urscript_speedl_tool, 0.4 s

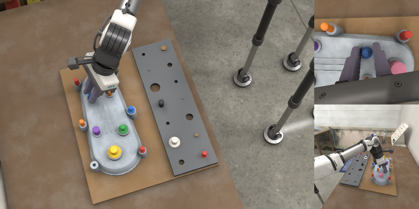R -203 1061 519, -40 89 -23, -49 0 87, 22. Base. Camera 1134, -1 91 42, 100 1 0

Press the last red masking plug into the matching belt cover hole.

speedl(in_tool([-0.006, -0.043, -0.060, 0.01, 0.00, -0.01]), a=5)
rq_move(205)
set_base([0.000, 0.000, 0.000])
